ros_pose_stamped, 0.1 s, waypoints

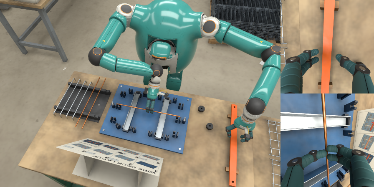R 446 14 55, 51 0 -86, 86 0 51, 0, tips 0 -10 130, 12 7 131, -12 7 131. L 486 465 58, 16 0 -99, 0 -100 0, 44, tips 0 31 145, 12 -30 147, -12 -30 147. Base. Camera 1001 147 1045, -54 -18 -82, -26 96 -4
right_pose: {position: {x: 0.4460, y: 0.0138, z: 0.0552}, orientation: {x: 0.683, y: 0.681, z: 0.187, w: 0.185}}
right_gripper: {position: 0.0000}
right_thumb: {thumb_x: 0.0000, thumb_y: -0.0098, thumb_z: 0.1302}
right_index: {index_x: 0.0115, index_y: 0.0066, index_z: 0.1311}
right_middle: {middle_x: -0.0115, middle_y: 0.0067, middle_z: 0.1312}
left_pose: {position: {x: 0.4862, y: 0.4653, z: 0.0582}, orientation: {x: -0.997, y: 0.000, z: -0.079, w: 0.001}}
left_gripper: {position: 0.0435}
left_thumb: {thumb_x: 0.0000, thumb_y: 0.0308, thumb_z: 0.1453}
left_index: {index_x: 0.0115, index_y: -0.0299, index_z: 0.1466}
left_middle: {middle_x: -0.0115, middle_y: -0.0297, middle_z: 0.1465}
base: {forward: 0.0000, left: 0.0000, turn_left: 0.000}

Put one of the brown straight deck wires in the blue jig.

right_pose: {position: {x: 0.4446, y: 0.0116, z: 0.0415}, orientation: {x: 0.687, y: 0.677, z: 0.187, w: 0.184}}
right_gripper: {position: 0.0008}
right_thumb: {thumb_x: 0.0000, thumb_y: 0.0081, thumb_z: 0.1161}
right_index: {index_x: 0.0115, index_y: -0.0074, index_z: 0.1221}
right_middle: {middle_x: -0.0115, middle_y: -0.0074, middle_z: 0.1212}
left_pose: {position: {x: 0.4862, y: 0.4651, z: 0.0582}, orientation: {x: -0.997, y: 0.000, z: -0.079, w: 0.000}}
left_gripper: {position: 0.0430}
left_thumb: {thumb_x: 0.0000, thumb_y: 0.0304, thumb_z: 0.1455}
left_index: {index_x: 0.0115, index_y: -0.0295, index_z: 0.1466}
left_middle: {middle_x: -0.0115, middle_y: -0.0295, middle_z: 0.1465}
base: {forward: -0.0001, left: -0.0001, turn_left: 0.000}
